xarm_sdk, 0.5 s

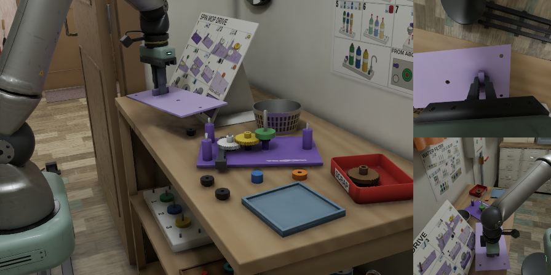R 436 267 897, 0 1 -100, -31 95 1, 11. Base. Camera 128 -935 1214, 32 88 -35, 93 -36 -5
arm.set_servo_cartesian([436.4, 266.7, 896.9, 179.5, 0.1, -162.2])
arm.set_gripper_position(87)
base.move(0.0, 0.0, 0.0)

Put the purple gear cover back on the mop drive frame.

arm.set_servo_cartesian([447.3, 148.7, 928.7, 179.9, 0.0, -144.1])
arm.set_gripper_position(4)
base.move(0.0, 0.2, 0.0)
